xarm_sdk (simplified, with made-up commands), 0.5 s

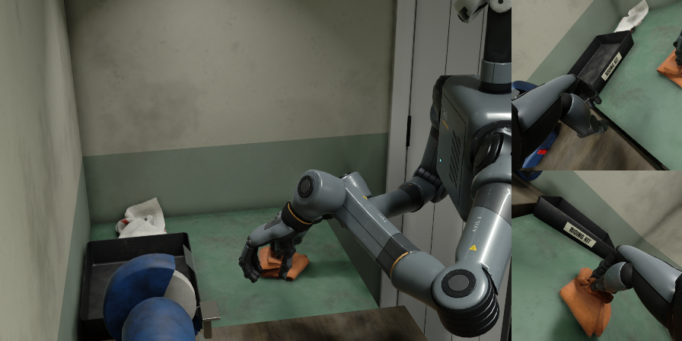R 484 -81 904, 31 1 -95, 95 -1 31, 0, tips 14 42 124, 24 53 126, 6 56 127, -13 47 121. L 509 145 984, -1 0 -100, -97 23 1, 35, tips 17 -21 124, 26 -72 125, 6 -73 125, -15 -72 121. Base. Camera 480 1431 1732, 4 -92 -38, -100 -3 -2
right.set_servo_cartesian([484.1, -81.4, 903.8, 162.0, -0.7, 89.7])
right.set_gripper_position(0)
right.move_thumb(13.6, 41.6, 124.5)
right.move_index(24.0, 53.4, 125.5)
right.move_middle(5.6, 56.0, 127.2)
right.move_ring(-12.6, 47.3, 121.1)
left.set_servo_cartesian([508.9, 145.4, 984.2, 179.4, 0.2, -103.0])
left.set_gripper_position(313)
left.move_thumb(16.8, -20.9, 123.7)
left.move_index(25.8, -72.3, 124.5)
left.move_middle(5.6, -73.1, 124.6)
left.move_ring(-14.9, -72.5, 120.8)
base.move(0.0, 0.0, 0.0)

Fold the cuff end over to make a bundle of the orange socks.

right.set_servo_cartesian([483.3, -81.7, 903.8, 162.1, -0.7, 89.7])
right.set_gripper_position(331)
right.move_thumb(16.6, 16.2, 124.1)
right.move_index(26.1, 77.6, 125.3)
right.move_middle(5.6, 76.5, 125.6)
right.move_ring(-15.0, 75.6, 122.0)
left.set_gripper_position(311)
left.move_thumb(16.8, -21.0, 123.7)
left.move_middle(5.6, -73.0, 124.5)
left.move_ring(-14.8, -72.6, 120.8)
base.move(0.1, 0.0, 0.0)
